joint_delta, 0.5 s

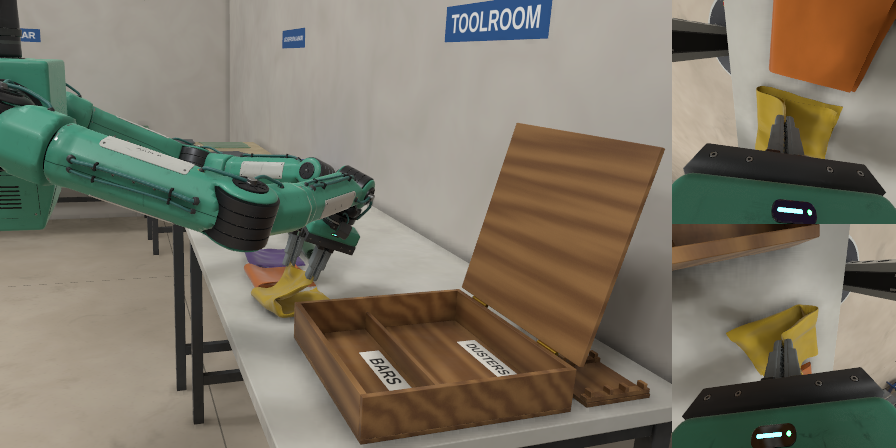R joints 72 22 -77 70 93 -95 -42, 636 -91 942, -33 18 -93, -94 -1 33, 3. L joints 65 15 -68 71 84 -99 -35, 615 27 933, -33 -18 -93, 94 0 -34, 3. Torso joints 705. Base. Camera 273 -1346 1378, 30 92 -24, 95 -30 4

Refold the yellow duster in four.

R495401493267514456379502 L515421494288518474390502 B500500500
